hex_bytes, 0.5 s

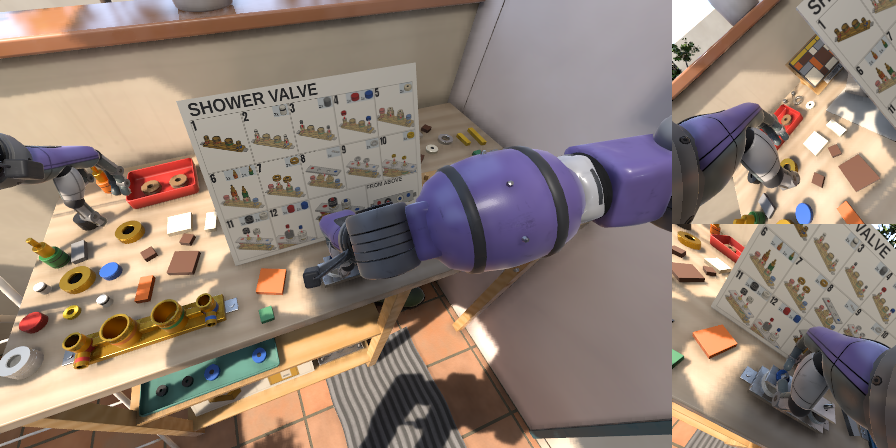R 1 439 266, 0 100 1, -34 0 94, 8, tips 18 30 107, 18 62 108, 6 45 63, -10 43 55. L -378 345 317, 0 100 0, 1 0 -100, 52, tips 15 -13 124, 23 -80 125, 6 -80 126, -10 -40 66. Base. Head 0 52. Camera 487, 0 78 62, 100 0 0

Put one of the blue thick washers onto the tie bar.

7FC80980B800800800E437FE78F82F7F287882E800800800800800800800800800800800800744800800800800800800800800800800800800800800800800800
